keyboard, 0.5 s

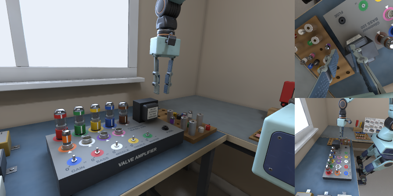R 61 103 580, -1 100 -1, -92 -1 -40, 32. Base. Camera 297, 1 24 97, 100 -5 0

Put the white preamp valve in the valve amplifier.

> d105 f20 w82 e23
